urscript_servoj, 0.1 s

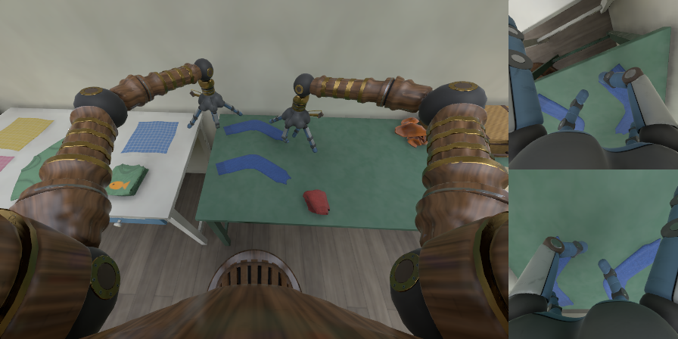R joints 37 91 -105 88 92 -75 -83, 748 -191 897, -1 0 -100, -70 72 1, 36, tips 0 -28 179, 146 0 158, 0 28 179, -146 0 157. L joints 28 86 -99 62 91 -80 -125, 857 219 902, 0 0 -100, 94 35 0, 36, tips 0 28 179, 143 0 160, 0 -27 179, -146 0 157. Torso joints 317. Base. Head 0 56. Camera 110 0 1549, 55 0 -83, 1 -100 0
servoj([0.6388, 1.5871, -1.8372, 1.5368, 1.6056, -1.3083, -1.4509]) # right
rq_move(208) # right
set_thumb([0.000, -0.028, 0.179]) # right
set_index([0.146, 0.000, 0.158]) # right
set_middle([0.000, 0.028, 0.179]) # right
set_ring([-0.146, 0.000, 0.157]) # right
servoj([0.4911, 1.5038, -1.7261, 1.0874, 1.5818, -1.4021, -2.1846]) # left
rq_move(209) # left
set_thumb([0.000, 0.028, 0.179]) # left
set_index([0.143, 0.000, 0.160]) # left
set_middle([0.000, -0.027, 0.179]) # left
set_ring([-0.146, 0.000, 0.157]) # left
set_torso([0.317])
set_base([0.000, 0.000, 0.0000])
set_head([0.0052, 0.9788])

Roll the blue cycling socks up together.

servoj([0.5438, 1.5657, -1.8432, 1.3734, 1.6225, -1.3022, -1.6140]) # right
rq_move(207) # right
set_thumb([0.000, -0.027, 0.179]) # right
servoj([0.4157, 1.4838, -1.7248, 0.9880, 1.5762, -1.3901, -2.2065]) # left
rq_move(208) # left
set_index([0.146, 0.000, 0.157]) # left
set_middle([0.000, -0.028, 0.179]) # left
set_torso([0.308])
set_base([0.000, 0.000, 0.0001])
